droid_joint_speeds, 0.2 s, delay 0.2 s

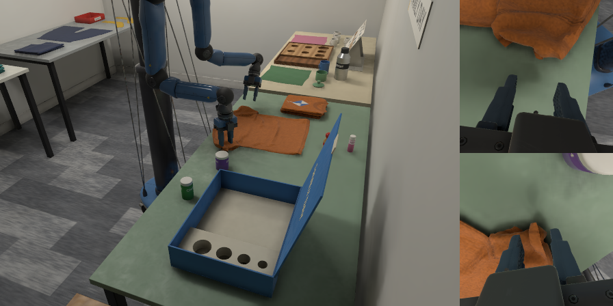R joints -1 -12 101 0 -90 38, 360 -212 61, 0 0 -100, -61 -79 0, 36. L joints 41 -7 88 27 -104 -128, 312 285 54, 1 -57 -82, -100 -2 0, 49. Torso joints 801. Base. Camera 855 -1454 881, -30 78 -55, 94 35 -1

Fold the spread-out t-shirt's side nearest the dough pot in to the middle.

[0.00, 0.04, -0.25, 0.00, 0.21, 0.00, 0.65, 0.00, 0.00, 0.00, 0.00, 0.00, 0.00, 0.48, 0.000, 0.000, 0.000, 0.00]
